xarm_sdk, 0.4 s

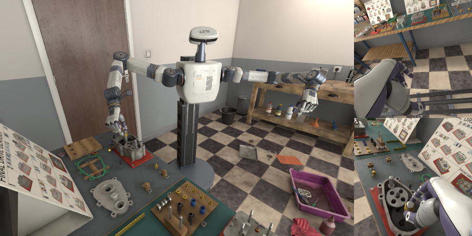R 318 -557 952, 20 34 -92, 87 -49 0, 10, tips 15 28 124, 15 62 125, 7 45 64, -10 41 58, -22 41 52. L 533 380 1025, -19 -24 -95, -77 64 -1, 41, tips 15 -8 124, 15 -85 126, 7 -44 74, -10 -40 66, -22 -39 60. Base. Camera 1119 -567 1379, -85 32 -41, 35 94 1
right.set_servo_cartesian([317.6, -556.7, 951.8, 179.7, -23.3, 60.6])
right.set_gripper_position(90)
right.move_thumb(15.4, 28.4, 124.1)
right.move_index(15.4, 62.3, 125.4)
right.move_middle(6.7, 44.9, 63.9)
right.move_ring(-10.4, 41.4, 57.8)
right.move_little(-21.6, 40.8, 52.1)
left.set_servo_cartesian([532.7, 380.0, 1024.6, -179.5, -18.0, -130.0])
left.set_gripper_position(364)
left.move_thumb(15.3, -8.3, 124.5)
left.move_index(14.8, -85.3, 125.7)
left.move_middle(6.6, -43.6, 74.4)
left.move_ring(-9.9, -39.8, 65.8)
left.move_little(-21.5, -38.8, 59.8)
base.move(0.0, 0.0, 0.0)

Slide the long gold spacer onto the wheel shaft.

right.set_servo_cartesian([317.8, -556.6, 920.5, 179.7, -23.2, 60.6])
right.set_gripper_position(0)
right.move_thumb(16.0, 35.8, 122.2)
right.move_index(16.4, 54.9, 123.5)
right.move_middle(6.7, 45.0, 63.9)
right.move_ring(-10.6, 41.6, 57.5)
right.move_little(-21.1, 40.4, 52.6)
left.set_servo_cartesian([532.7, 379.8, 1024.7, -179.5, -18.0, -130.0])
left.set_gripper_position(365)
left.move_thumb(15.3, -8.6, 124.5)
left.move_index(14.8, -85.1, 125.7)
left.move_middle(6.6, -43.6, 74.5)
left.move_ring(-9.9, -39.8, 65.7)
left.move_little(-21.3, -38.8, 59.9)
base.move(-0.1, 0.1, 0.0)
